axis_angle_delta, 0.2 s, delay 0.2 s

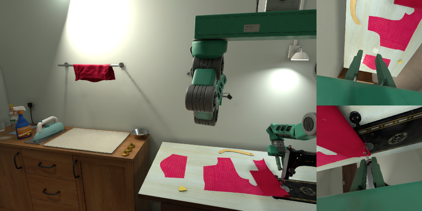R 187 -198 834, -72 -1 -70, 2 -100 0, 14. L 369 161 1069, 0 0 -100, -100 0 0, 35. Base. Camera -848 254 1448, 94 23 -25, 23 -97 -1

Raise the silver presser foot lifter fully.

right position: 1.6 0.2 2.8; rotation: -0.02 -0.99 -0.13 5.6; gripper: 1.0
left position: 0.1 0.0 0.0
base: 0.0 0.0 0.0
